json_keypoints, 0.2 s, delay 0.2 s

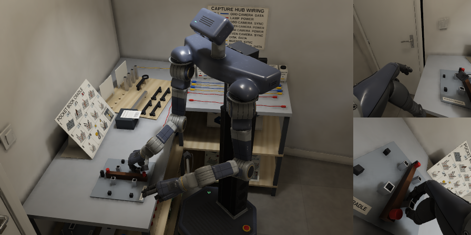R 439 -129 44, -17 -17 -97, 69 -72 0, 15, tips 15 31 124, 24 60 126, 6 61 125, -10 43 56, -22 42 51. L 502 175 198, 15 -58 -80, -95 15 -28, 96, tips 15 12 123, 23 -106 124, 6 -106 125, -10 -40 66, -21 -39 60. Base. Camera 925 1011 1260, -44 -67 -60, -82 57 -5
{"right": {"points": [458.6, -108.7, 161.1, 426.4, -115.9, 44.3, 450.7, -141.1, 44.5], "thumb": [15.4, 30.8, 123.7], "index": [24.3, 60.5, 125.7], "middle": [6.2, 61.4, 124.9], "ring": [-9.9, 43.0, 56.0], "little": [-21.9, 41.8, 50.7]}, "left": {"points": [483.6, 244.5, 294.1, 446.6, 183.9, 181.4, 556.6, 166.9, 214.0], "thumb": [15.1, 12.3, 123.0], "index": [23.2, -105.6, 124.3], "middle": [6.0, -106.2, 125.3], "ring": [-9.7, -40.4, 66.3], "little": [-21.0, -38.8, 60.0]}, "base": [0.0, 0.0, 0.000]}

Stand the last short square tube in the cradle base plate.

{"right": {"points": [458.6, -109.0, 160.3, 425.0, -114.6, 43.6, 452.2, -142.8, 43.7], "thumb": [15.4, 28.3, 123.9], "index": [24.2, 63.3, 125.8], "middle": [6.2, 64.0, 125.0], "ring": [-10.0, 43.2, 56.0], "little": [-21.6, 41.8, 50.6]}, "left": {"points": [483.7, 244.2, 294.2, 446.5, 183.7, 181.5, 556.6, 166.7, 214.0], "thumb": [15.0, 12.0, 123.1], "index": [22.6, -105.7, 124.2], "middle": [5.5, -106.2, 125.3], "ring": [-9.8, -40.6, 66.2], "little": [-21.4, -39.0, 60.6]}, "base": [0.1, 0.0, 0.000]}
